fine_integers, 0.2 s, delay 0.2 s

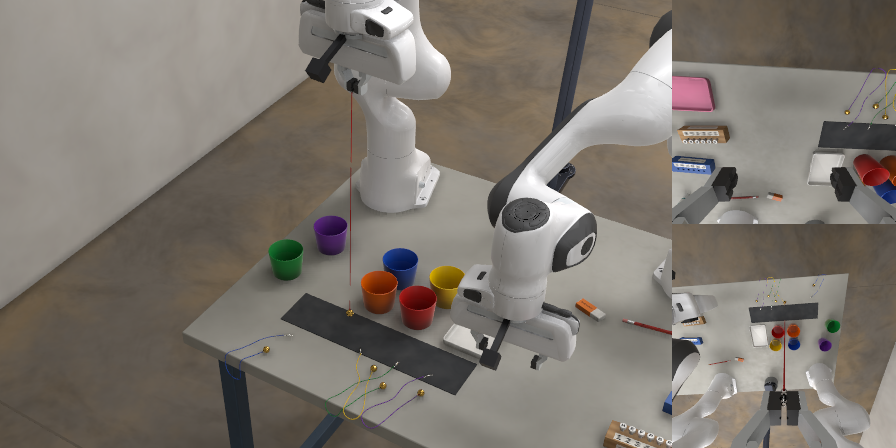R 564 -170 1452, 0 0 -100, -13 -99 0, 4. L 636 149 1076, 0 0 -100, 0 -100 0, 80. Camera 1726 478 2197, -68 -41 -61, -49 87 -3
56422,-16999,145189,-31334,1967,-76,416,63626,14858,107558,-31415,-5,6,8000

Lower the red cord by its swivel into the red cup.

51002,-15045,145288,-31307,2374,-13,0,63628,14858,107565,-31415,-6,1,8000
